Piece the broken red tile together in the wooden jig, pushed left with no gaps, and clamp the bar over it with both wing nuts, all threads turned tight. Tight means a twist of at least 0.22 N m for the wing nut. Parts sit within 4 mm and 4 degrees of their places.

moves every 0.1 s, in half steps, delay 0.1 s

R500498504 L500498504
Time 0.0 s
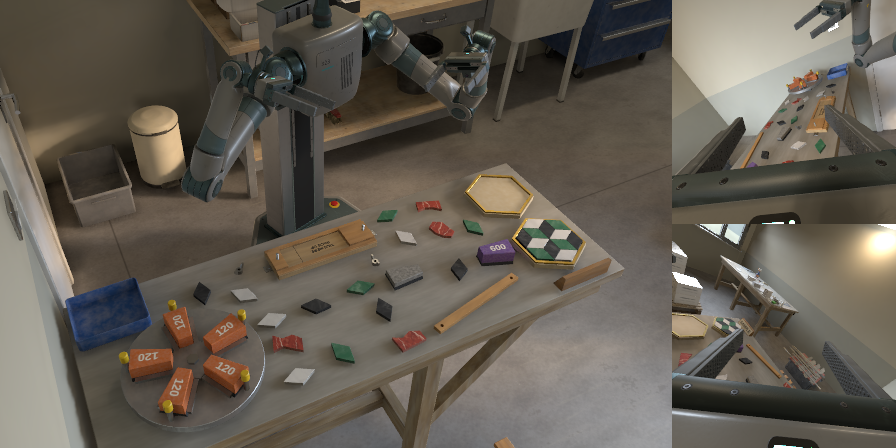C542 R499736623590513458466460415128e409802630 L590761691447513416422530554128e626830781

R500494504 L500496504
R500486504e502490499 L499488503e499490498
R499474503e502478499 L499474503e499478498
R499462503e503466501 L499462503e497464499
R500450504e500454500 L500450504e500454500
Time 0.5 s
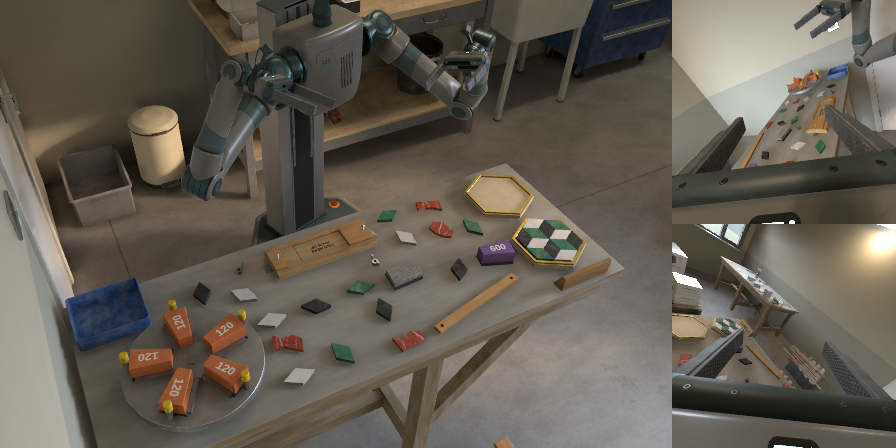C542 R499734623590513458466460415128e409800630 L590759691447514416422530554128e627828781

R500440504e497442499 L500440504e503444497
R500436504e495436498 L501436504e505440496
R501440504e497442499 L501440502e503444497
R501444504e500448500 L501446502e499448498
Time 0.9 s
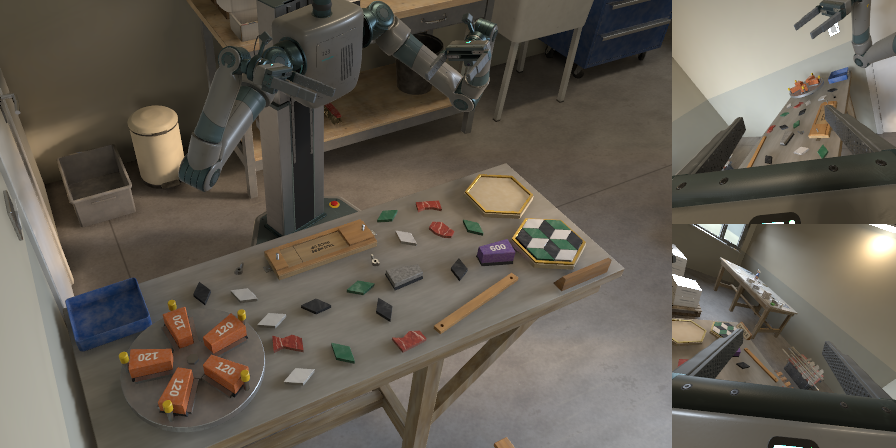C542 R499724623590513458466460415128e409791630 L590750691447514416422530554128e627818781

R501446504e502452499 L500448504e498450501
R499446503e502450499 L500446504e498450501
R499446503e502450499 L500446504e500448500
R500448504e502452499 L500448504e497452499
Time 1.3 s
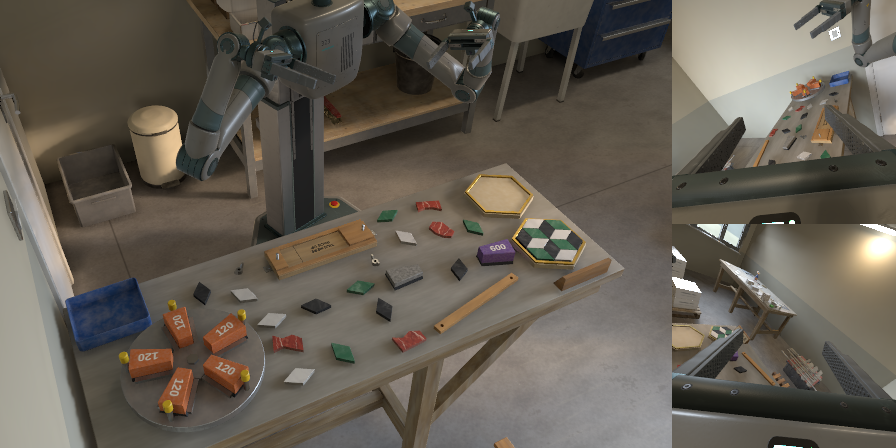C542 R499715623590513458466460415128e408781630 L590740691447514416422530554128e627809781

R500448504e502452499 L499448503e497452499
R500446504e502450499 L499446503e497450499
R500442504e500446500 L499444503e500446500
R500444504e502448499 L500444504e500448500
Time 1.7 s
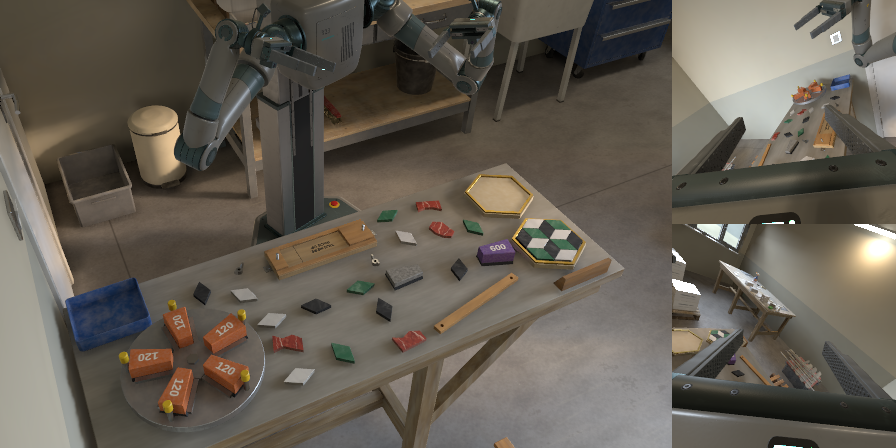C542 R499707623590513458466460415128e408772630 L590732691447514416422530554128e627800781

R500446504e502450499 L500448504e498450501
R500446504e502450499 L501446504e499450498
R500446504e500450500 L501448504e499450498
R499448503e500452500 L501448504e500452500
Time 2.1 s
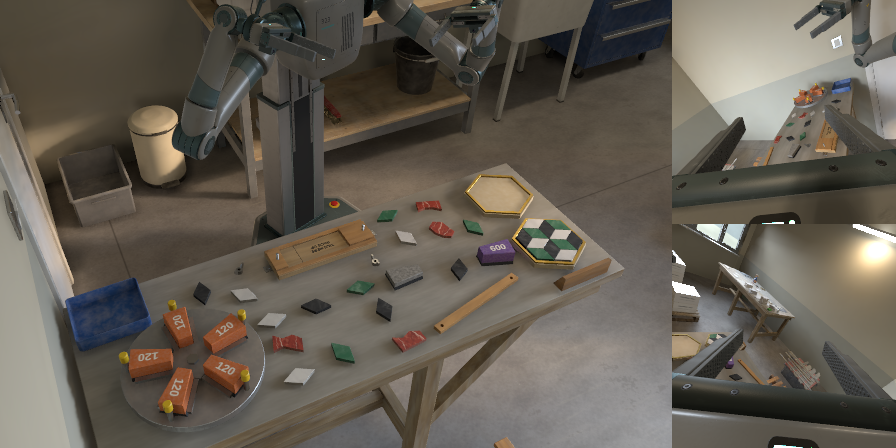C542 R499697623590513458466460415128e408763630 L590723691447514416422530554128e627790781

R499450503e502454499 L500450504e498452501
R500454504e504460500 L500454504e496456501
R501464504e510470503 L500464504e491464506
R501476504e507482502 L499476503
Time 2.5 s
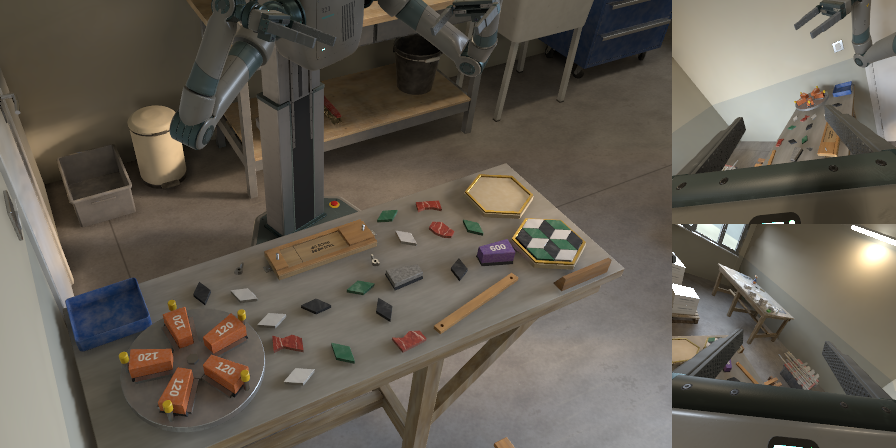C542 R499687622590513458466460415128e408754630 L590713691447514416422530554128e627782781

hold
hold
hold
hold
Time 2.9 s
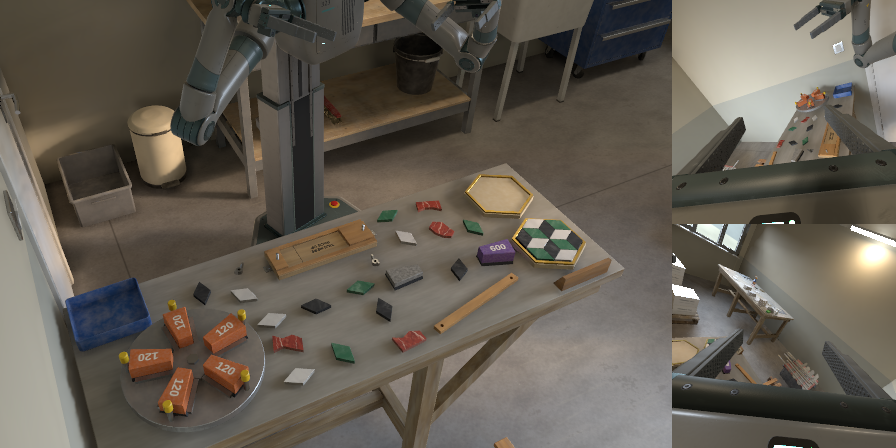C542 R499685622590513458466460415128e409752630 L590711691447514416422530554128e626779781

hold
hold
B504498494
B513495482
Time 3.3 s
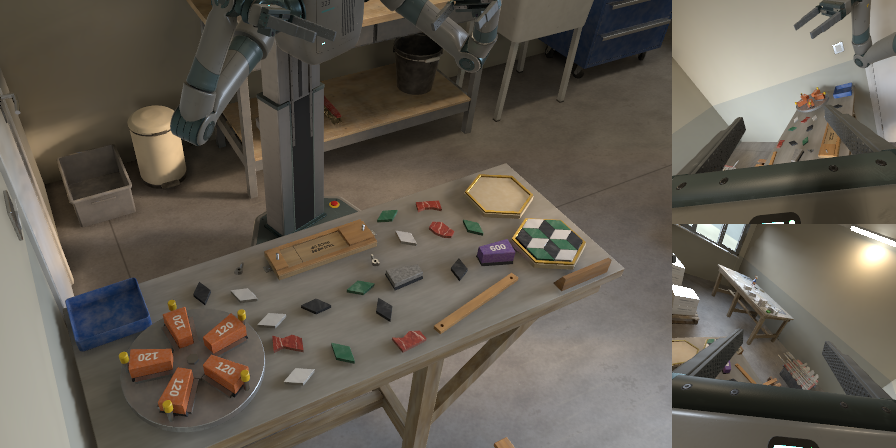C542 R499685622590513458466460415128e409752630 L590710691447514416422530554128e627779781

B523491469
L501502491 B532486457
B540482446
B546479437
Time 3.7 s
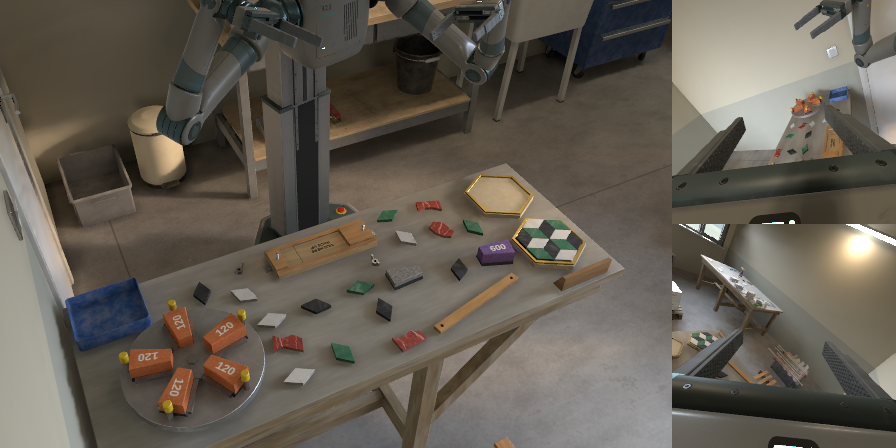C542 R488684611584513448457460419128e400752628 L585710670438513422428530562128e630779760

B550477431
B552476427
B552476426
B551476428
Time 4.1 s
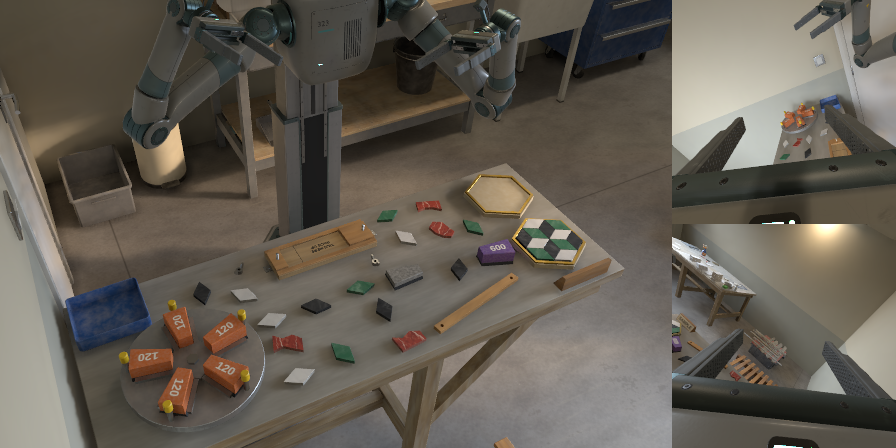C542 R459685590571514431441460430128e379752626 L567711627423514437443530576128e631779708

B548477432
B543480439
B537483448
B529487459
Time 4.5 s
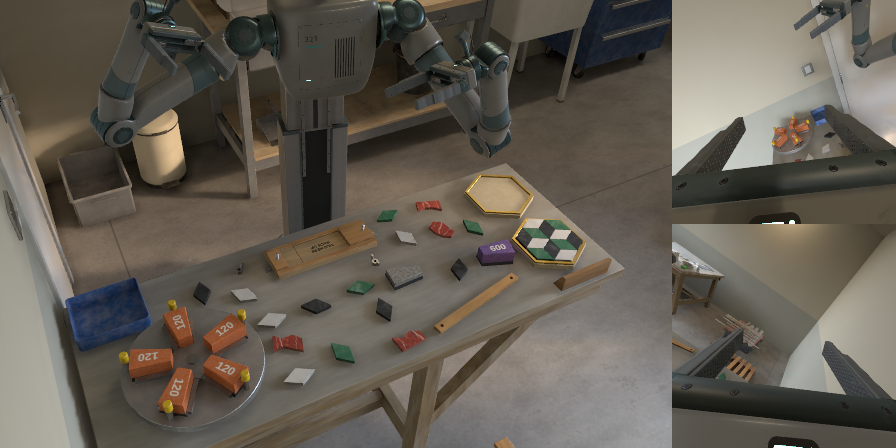C542 R432685578558514420429460442128e357752629 L545711595413514452458530586128e620779657

B520492471
B511496484
hold
hold
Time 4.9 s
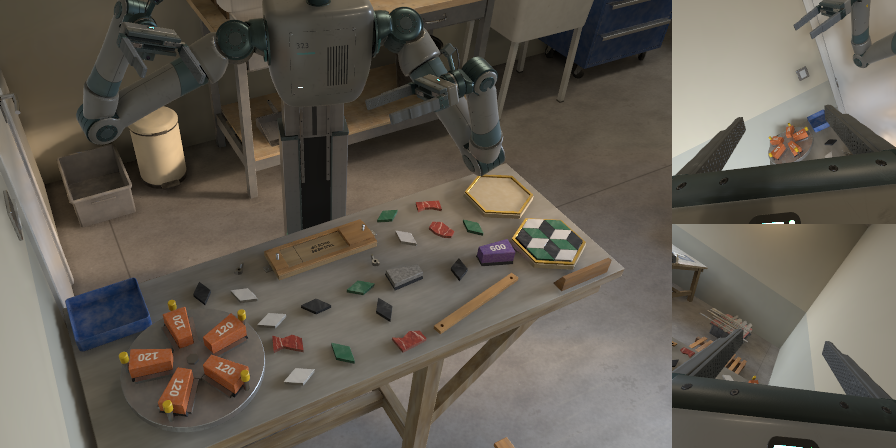C542 R417685575550513415424460449128e347751632 L531710581409514461466530589128e612779635

hold
hold
hold
hold
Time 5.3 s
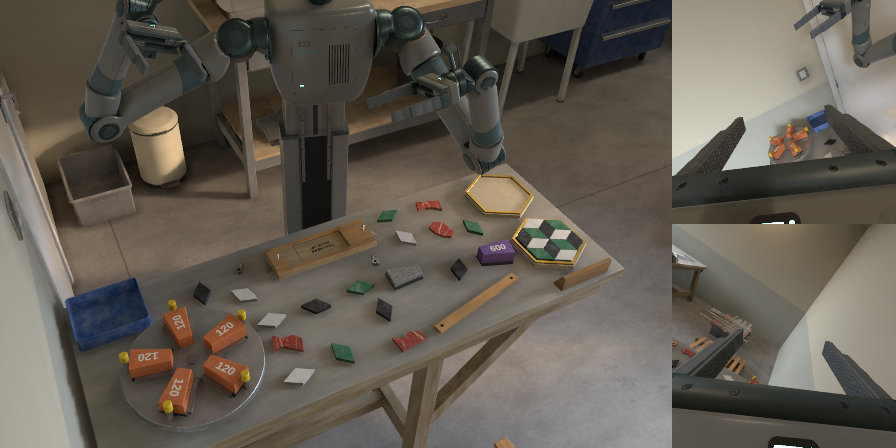C542 R418684576550513415424460449128e347752633 L532710582409514460466530589128e612779635

hold
R503496507
hold
hold
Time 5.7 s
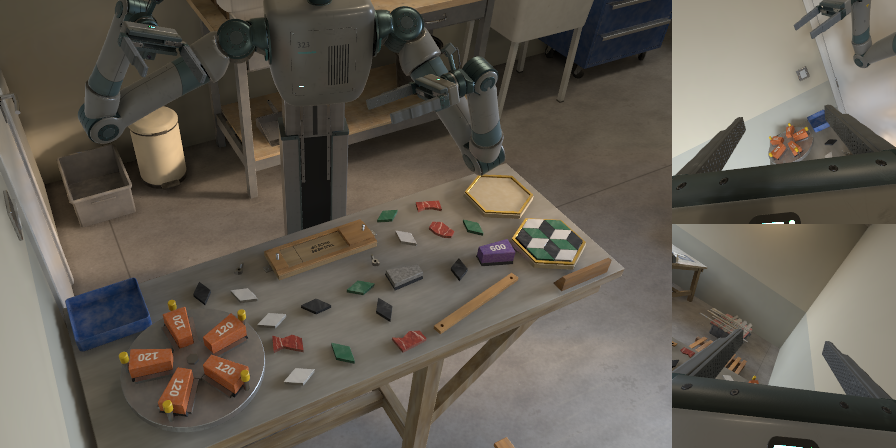C542 R418685575550513415424460449128e347752632 L531710581409514460466530589128e612779635

hold
hold
R502502484500500500462
R504510462
R517526435503500501500
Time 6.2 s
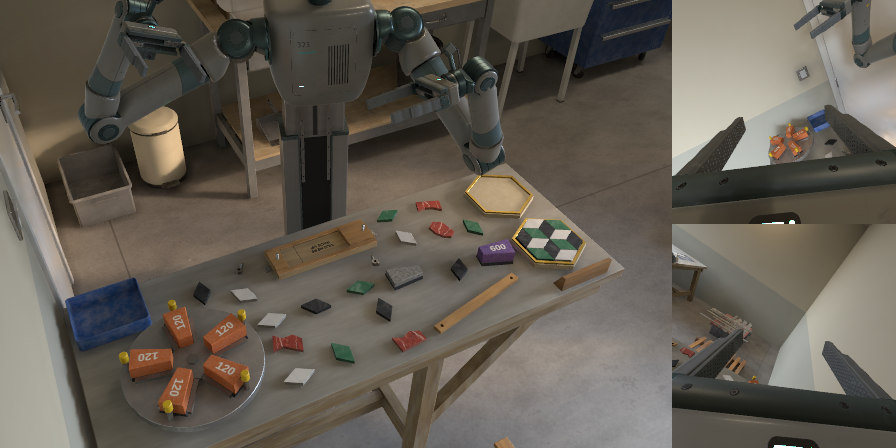C542 R418685575550513415424460449120e347752632 L531710581409514460466530589128e612779635

R532542417504502500500
R555564410507502502500
R574580410510504503500
R591590419512504502500e554538446
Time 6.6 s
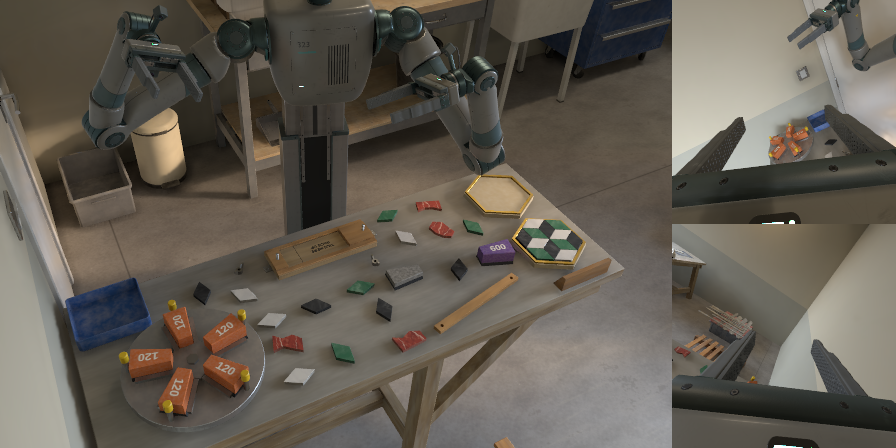C542 R422692561550516415424461448090e351756629 L531710581409514460466530589128e612779635

R601594428512504502500
R606598437514504503500
R609600444514504503500
R610602452516504502500
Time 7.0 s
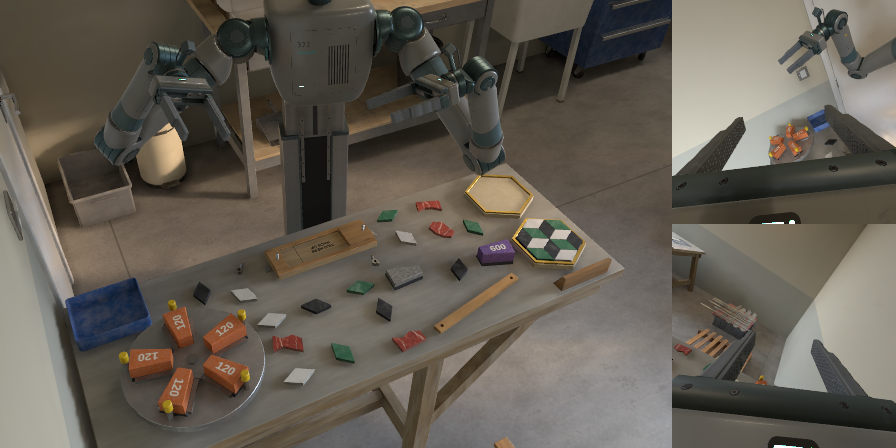C542 R439709547548523415423464447090e361762620 L531710581409514460466530589128e612779635

R613604455516504502500
R613604460518504502500
R615602463518504502500
R615602465520504501500
